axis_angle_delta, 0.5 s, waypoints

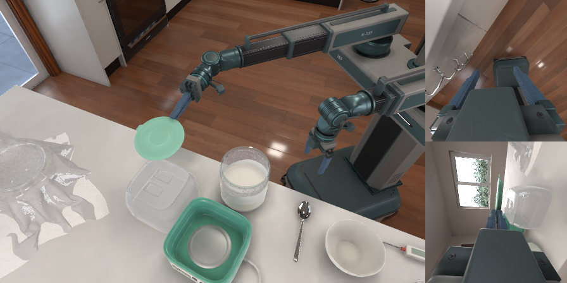R 901 -8 1123, 72 68 -14, -11 -8 -99, 3. L 478 171 918, 0 0 -100, 0 -100 0, 80. Camera 962 619 1763, -17 -60 -78, -95 32 -4

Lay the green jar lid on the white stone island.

right position: 7.3 -9.1 -2.4; rotation: -0.17 0.24 -0.96 20.0; gripper: 0.0
left position: 0.0 0.0 0.0
